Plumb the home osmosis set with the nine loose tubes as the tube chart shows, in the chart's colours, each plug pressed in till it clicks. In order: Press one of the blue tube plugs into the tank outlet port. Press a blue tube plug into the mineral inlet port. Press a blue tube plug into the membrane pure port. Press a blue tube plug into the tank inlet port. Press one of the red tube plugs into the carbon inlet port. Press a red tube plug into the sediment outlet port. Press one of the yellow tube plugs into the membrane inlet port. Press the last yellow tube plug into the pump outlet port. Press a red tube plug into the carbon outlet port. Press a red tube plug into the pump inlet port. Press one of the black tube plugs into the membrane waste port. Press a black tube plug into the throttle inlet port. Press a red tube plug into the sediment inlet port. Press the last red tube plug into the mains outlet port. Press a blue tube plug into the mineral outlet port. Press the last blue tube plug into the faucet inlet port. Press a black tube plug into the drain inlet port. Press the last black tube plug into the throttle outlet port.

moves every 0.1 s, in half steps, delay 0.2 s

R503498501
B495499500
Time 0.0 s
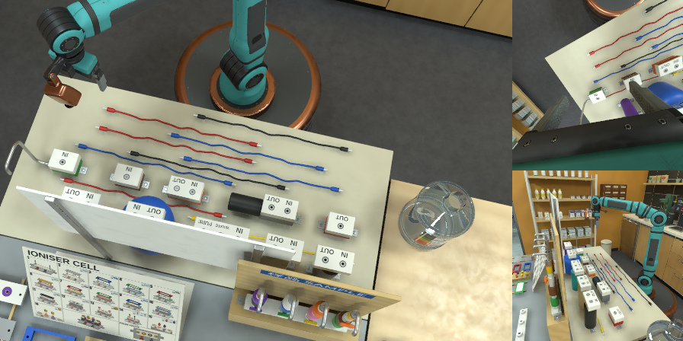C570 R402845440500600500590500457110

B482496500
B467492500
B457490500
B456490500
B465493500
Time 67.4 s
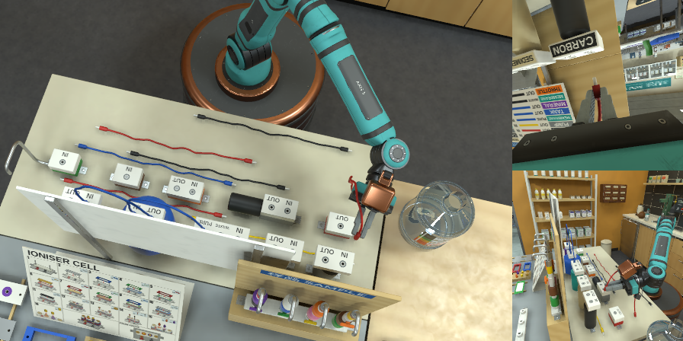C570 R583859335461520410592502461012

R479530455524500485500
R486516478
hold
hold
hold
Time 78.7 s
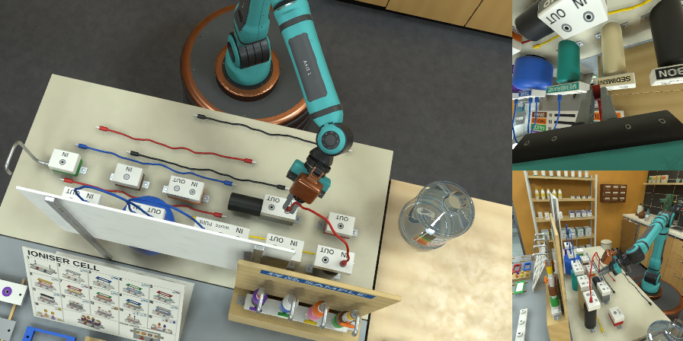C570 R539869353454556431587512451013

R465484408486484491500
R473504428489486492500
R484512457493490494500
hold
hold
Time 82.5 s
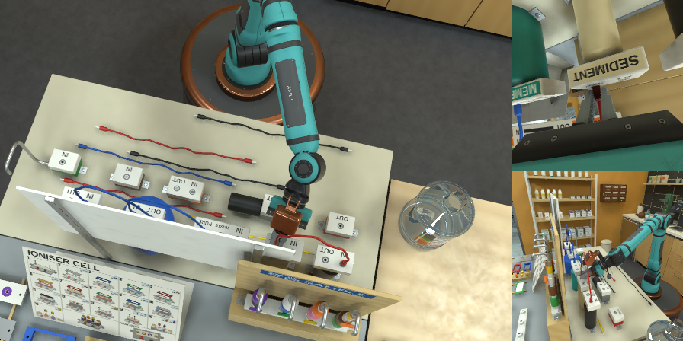C570 R531874332466549420592500461013

R498492501501500497514
hold
R499490503
R500492504
hold
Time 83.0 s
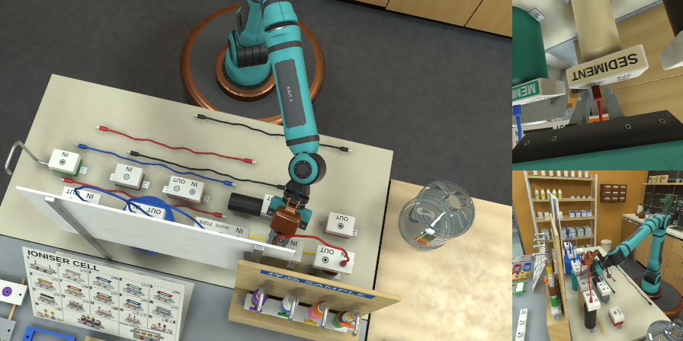C570 R531874332466550420592499461027

hold
R505482517
R509466535499498503500
R502446562499492509500
R489438583501482517500
R461446594505474524500
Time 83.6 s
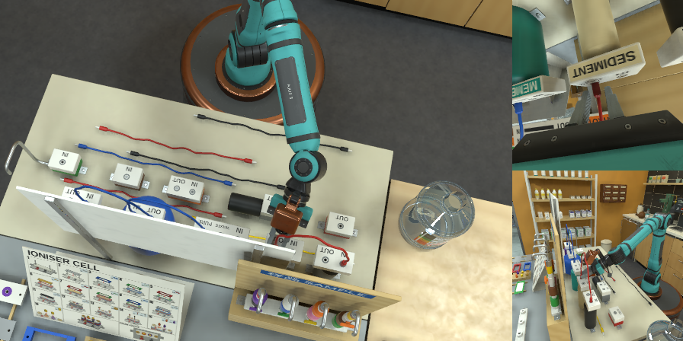C570 R532871335467550420592500461027

R433462594511468528500
R417482585515466531500
R414496577520466532500
R420508568521466530500
R426514561524466530500
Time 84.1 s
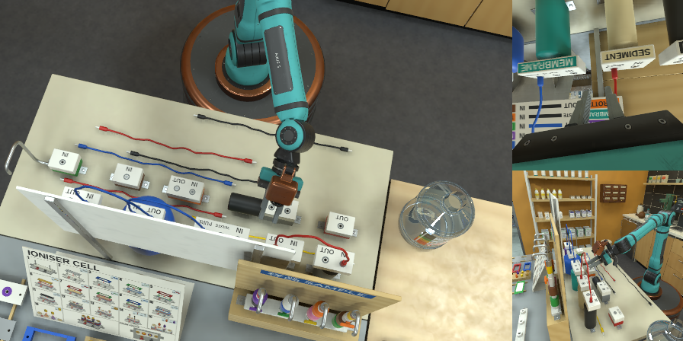C570 R522863352474549417596518480027

R432518553526466527500
R437520547526464526500
R443526543529464525500
R444530540529464525500
R448532537530462523500
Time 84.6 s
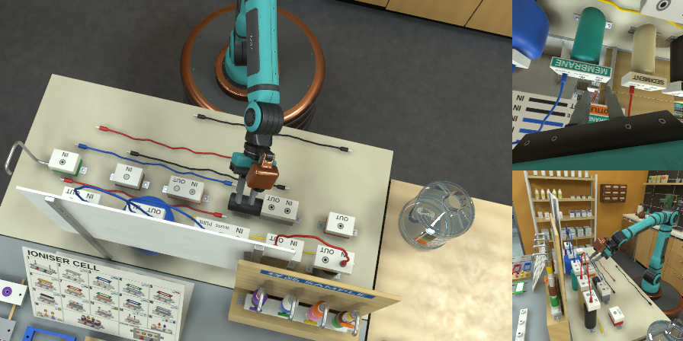C570 R508867362482558421593537507027

R447534533531462522500
R449536528530462520500
R452540524530462518500
R452544521532462518500
R453548516533460515500
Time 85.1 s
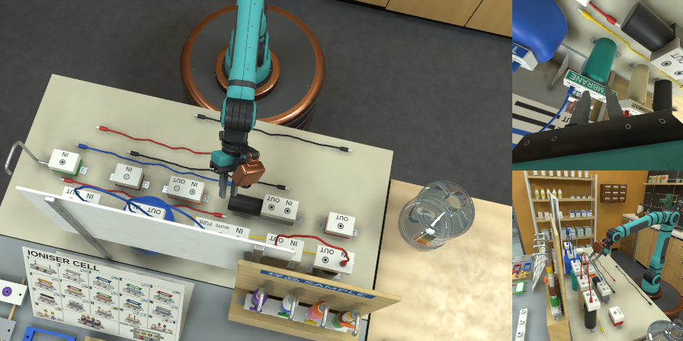C570 R499873368491570430582546535027

R455554512532460513500
R454558508532460511500
R452564503532462509500
R453570498534462509500
R454578489535460507500
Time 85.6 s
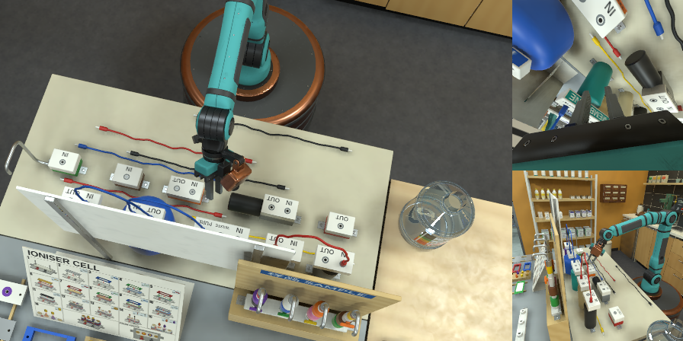C570 R489883371500583445563543564027

R455586483535460504500
R455596479534462502500
R459600475532464501500
R467596478528470498500
R477584481524476497500
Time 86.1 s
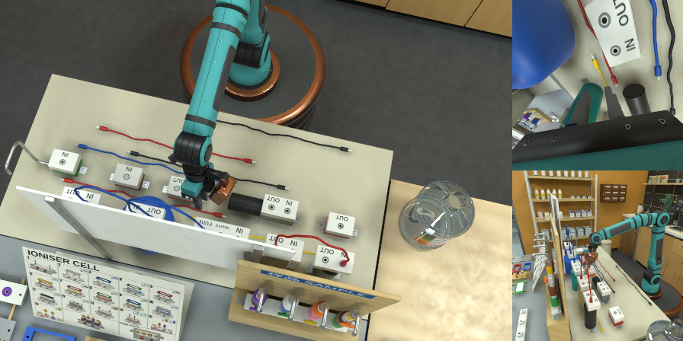C570 R479901368509595469539525589027

R488556489516484497500
hold
hold
R501500502
hold
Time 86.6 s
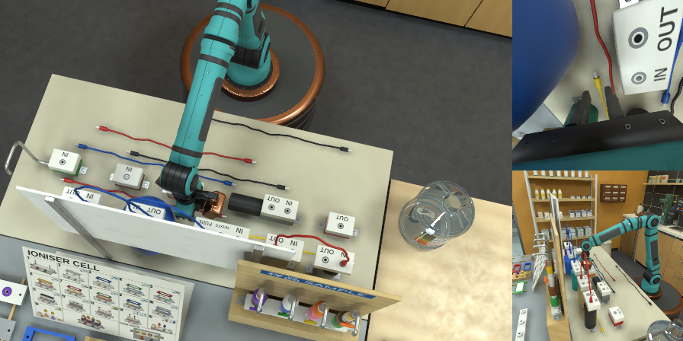C570 R476915365514598483526513596027

hold
hold
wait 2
R499512502499500502495
R499524502499502502500
R500538500
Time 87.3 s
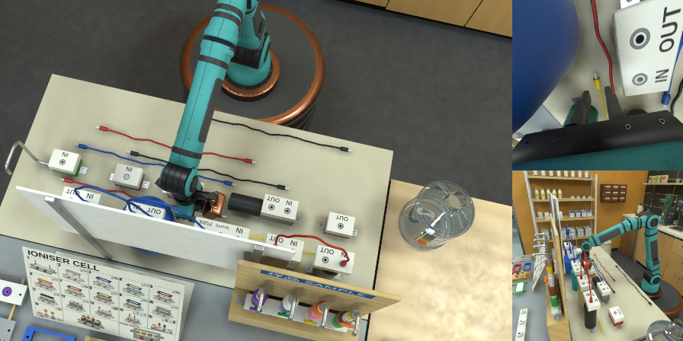C570 R476915365514598483526513596021

R499540498
R499534496
R499524498
hold
hold
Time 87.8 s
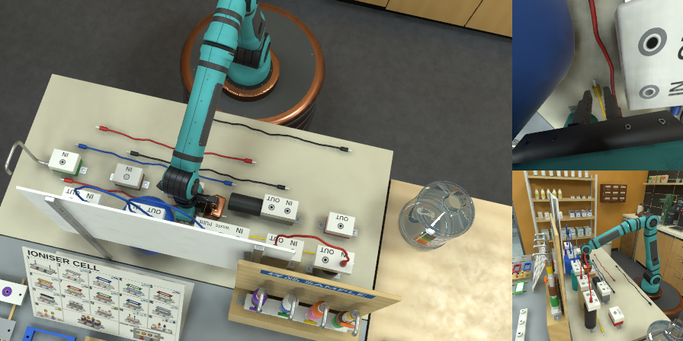C570 R475922365513598483527513595022

R499500502
R499498502498500501479
hold
hold
R501498502500500500500
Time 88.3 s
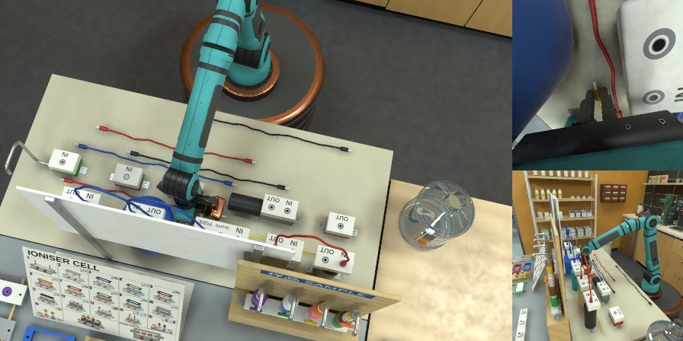C570 R475924364513598482527514595013

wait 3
R506472507
R513442515
R530408527
R548390538
R567380545
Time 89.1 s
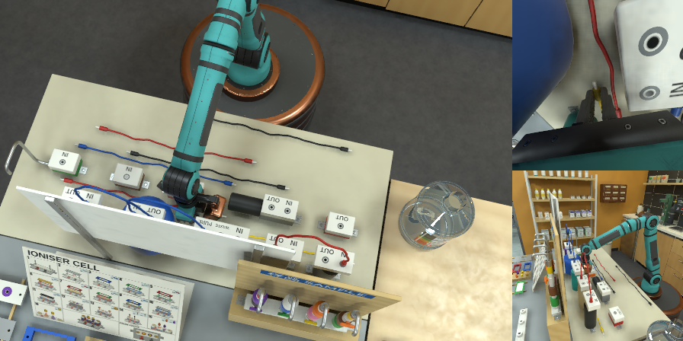C570 R476921365513598482527514595013

R581380550
R591382551
R598384553
R603386554
R603388554
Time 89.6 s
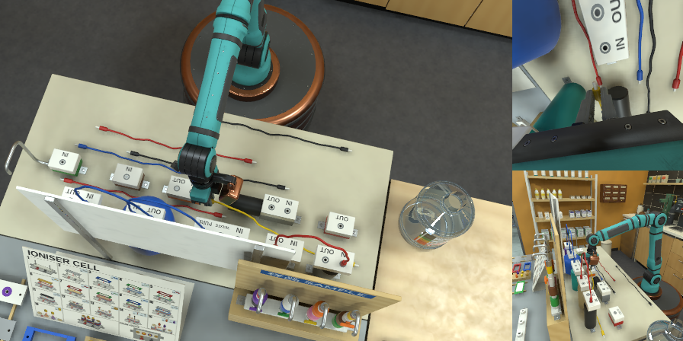C570 R489899373512598482527514595013

R603388554
R600386553500500500500
R596382554
R592378553
R586374555
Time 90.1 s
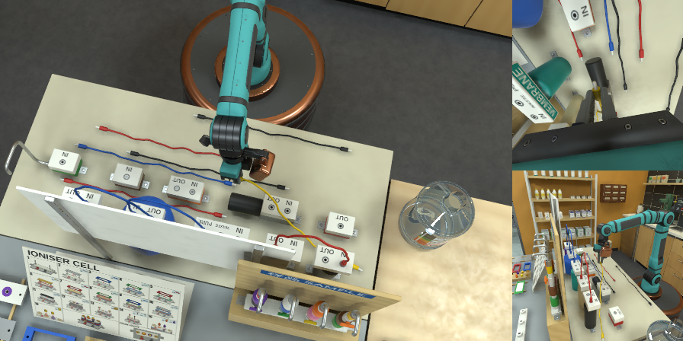C570 R509876383512598482527514595013

R582372554
R576368555500500500500
R572366555
R566364556
R560362558
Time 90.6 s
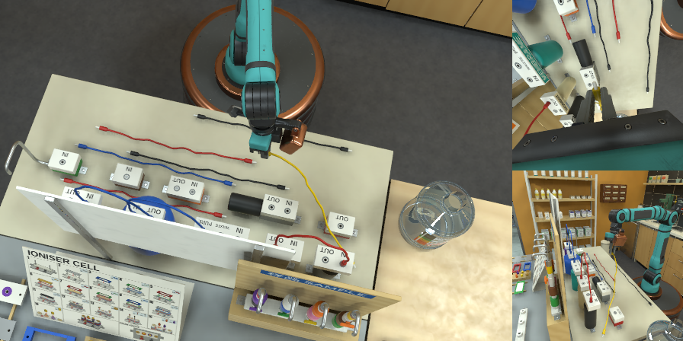C570 R526852394511598482527515595013

R555362561
R546362568502498499500
R534368582502496499500
R516384595
R488438607499494498500
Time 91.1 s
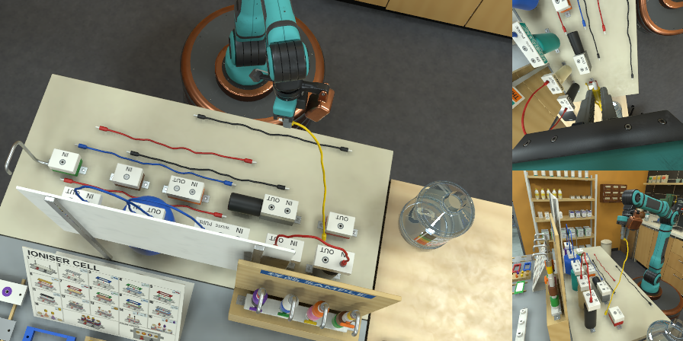C570 R538825405511598482527515595013

R462498612499494496500
R442558602
R434594589501496498500
R431616572
R430626560
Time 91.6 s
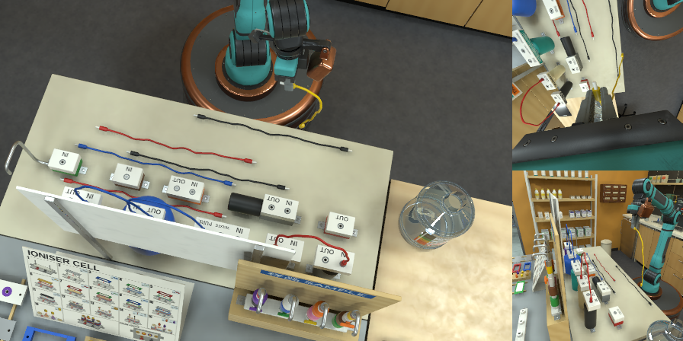C570 R536815424513598482523514596013

R430630553500498500500
R431634547
R429634541
R430636536
R429636530
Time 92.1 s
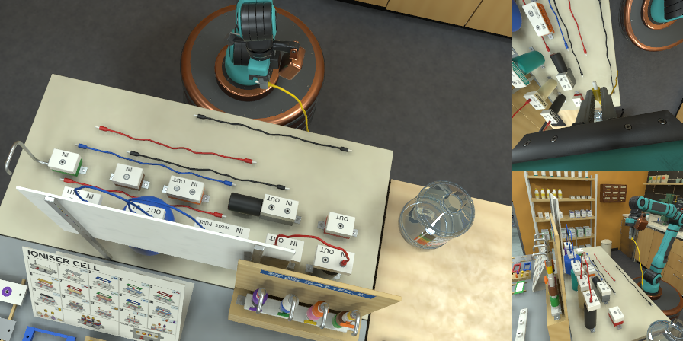C570 R521843437514598483522514597013

R428636528
R425636523
R424636519
R421634512
R419634506
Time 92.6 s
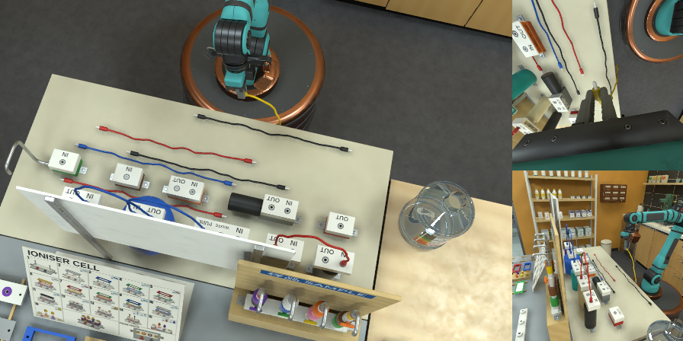C570 R508868442514598483522514597013

R415632497
R414630491
R412626481
R412622475
R417612469
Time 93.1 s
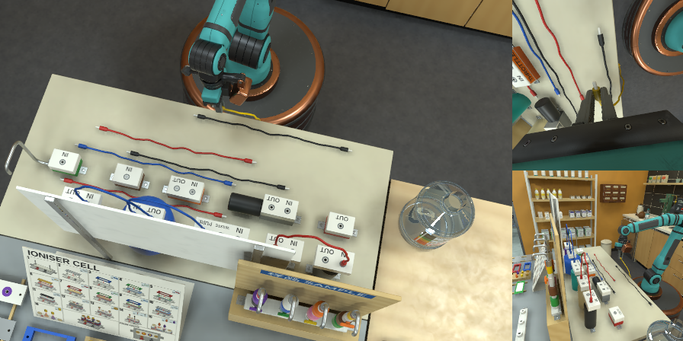C570 R490897442514597483522514597013

R428602471
R447586475
R465570483
R481544490
hold
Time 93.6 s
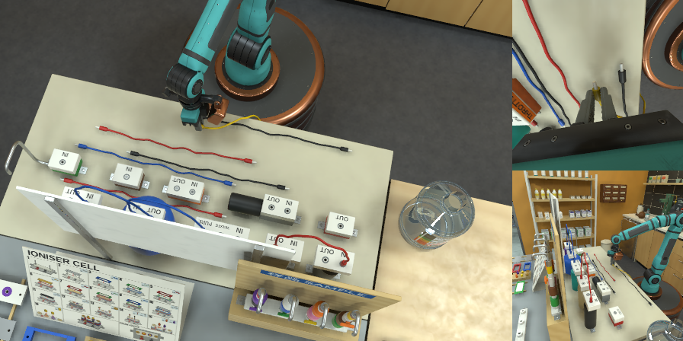C570 R475919437514598483522513597013

hold
hold
hold
hold
hold
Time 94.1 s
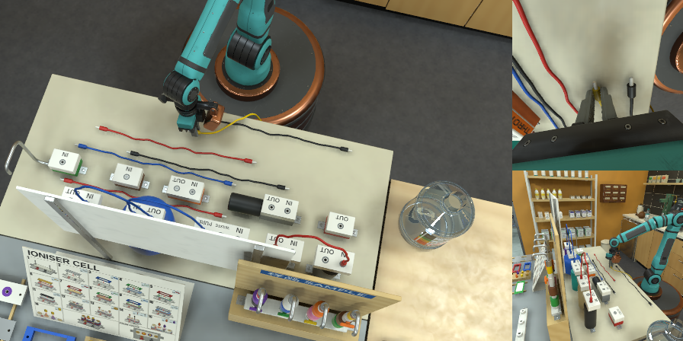C570 R474923436514598483522514597013

R502500500
hold
hold
hold
hold
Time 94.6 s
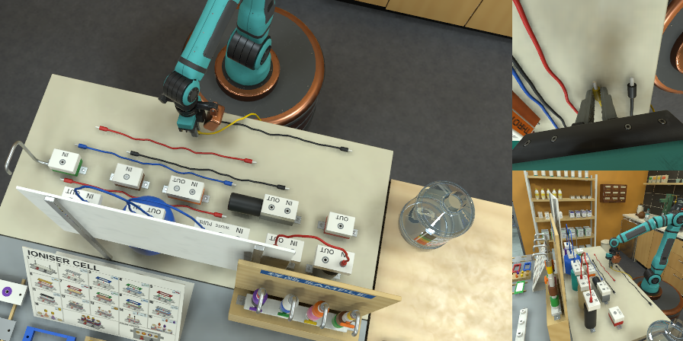C570 R474923436514598483522514597013

hold
hold
hold
R500498502500500500514
hold
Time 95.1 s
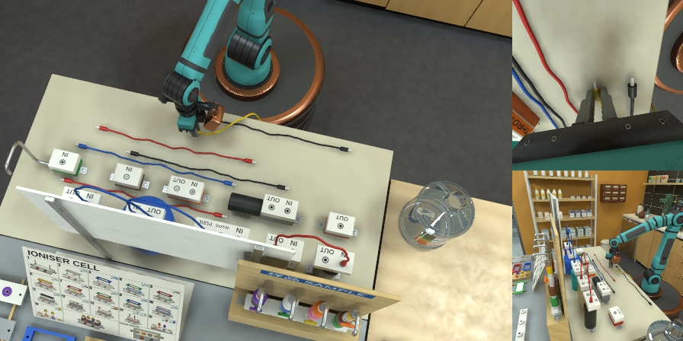C570 R474923436514598483522514597013

hold
hold
hold
hold
hold
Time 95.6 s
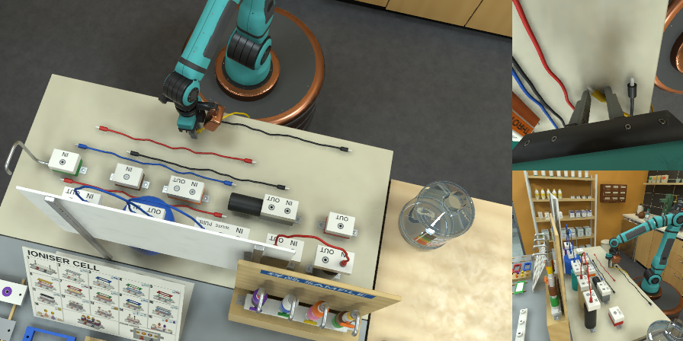C570 R474923436514598483522514597027

hold
hold
hold
hold
hold
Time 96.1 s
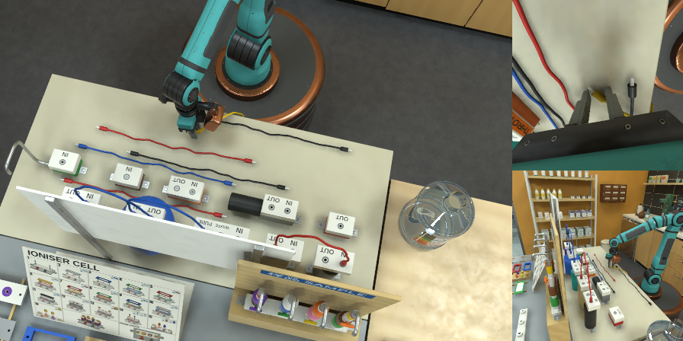C570 R474923436514598483522514597027

hold
hold
hold
hold
hold
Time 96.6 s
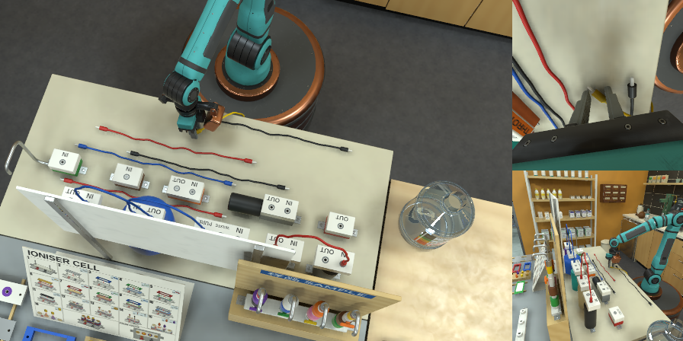C570 R474923436514598483522514597027

hold
hold
hold
hold
hold
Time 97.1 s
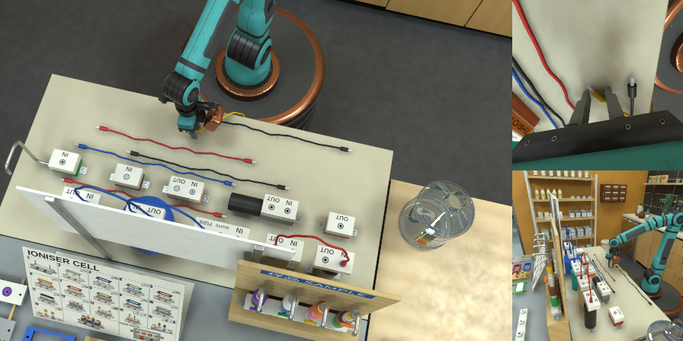C570 R474923436514598483522514597027

hold
hold
hold
R500498500500500500497
hold
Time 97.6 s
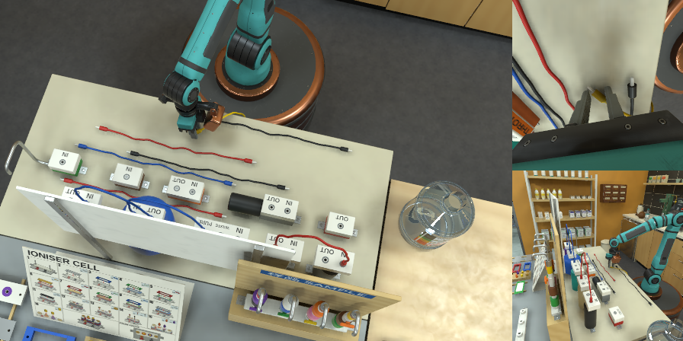C570 R474923436514598483522514597027

hold
R500498502500500500497
hold
hold
R500498502504500499500
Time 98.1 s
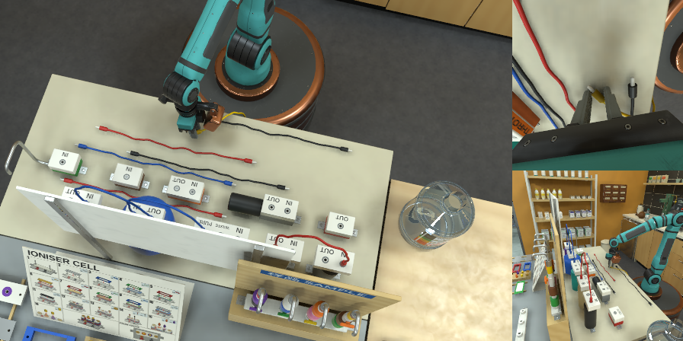C570 R474923436514598483522513597023

R500502502518500496497
R500504502527500494500
R500504502526500496500
R500502500516502498497
hold
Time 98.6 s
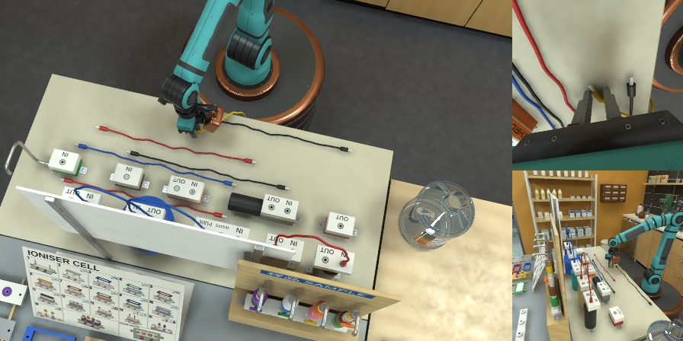C570 R474924436516598492522504598020

R500498502502500500497
hold
R500498502500500500497
hold
hold
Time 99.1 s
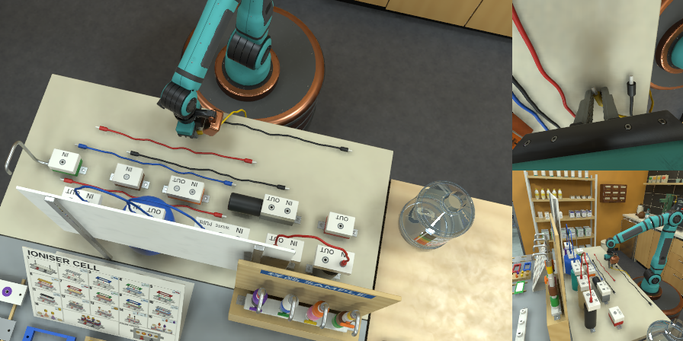C570 R474924436516599497522500598016

hold
hold
hold
hold
hold
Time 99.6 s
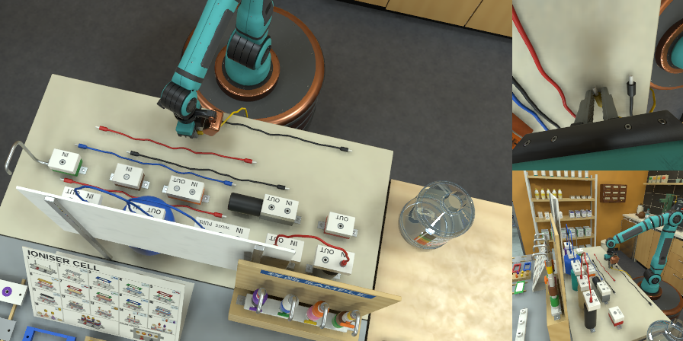C570 R474924436516599497522499597015

hold
hold
hold
hold
hold
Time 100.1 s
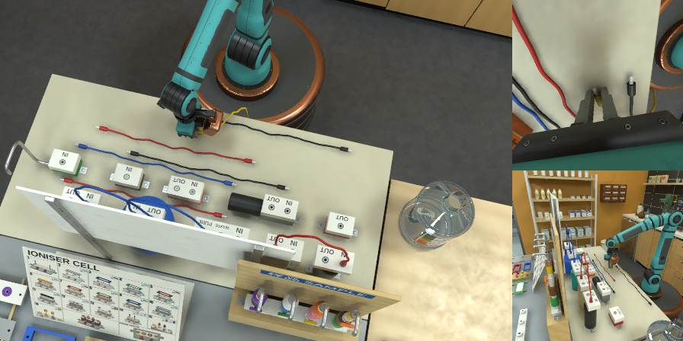C570 R474924436516599497522499597015

hold
hold
hold
hold
hold
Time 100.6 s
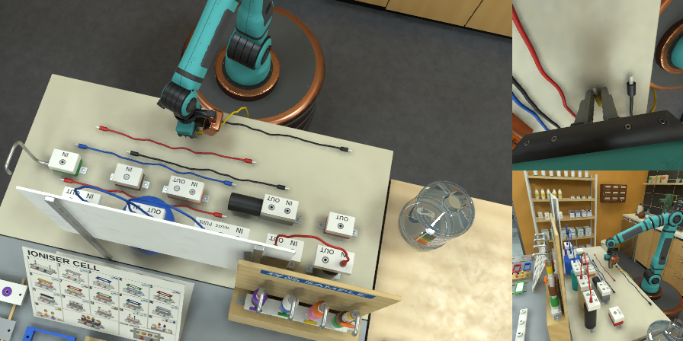C570 R474924436516599497522499597015

hold
hold
hold
R504476499498500500493
R507454496498500498493
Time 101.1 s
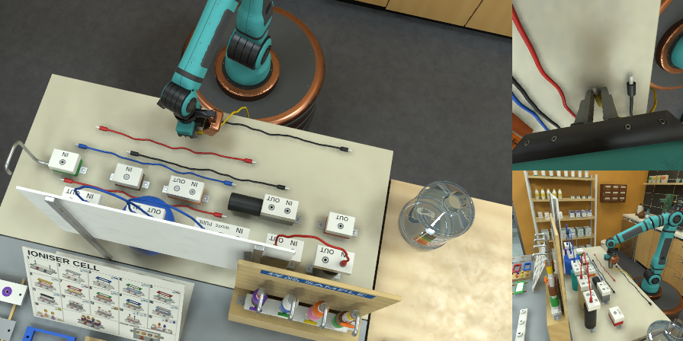C570 R474924436516599497522499597015

R511428495498500500493
R513414493500500500494
R516400490500500500494
R518386490500500500494
R522376487
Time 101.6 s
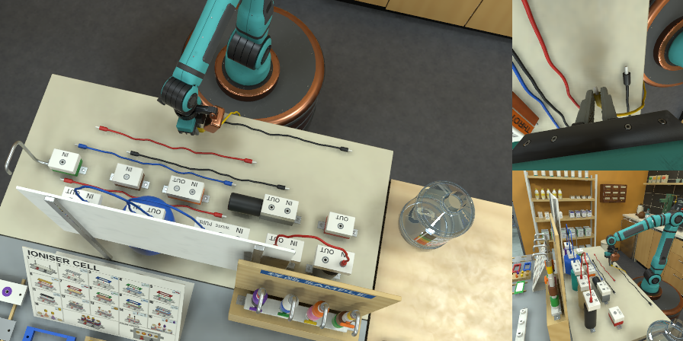C570 R475915435516599496522500598013

R524370486
R527368486
R529368483
R533368482
R536370479
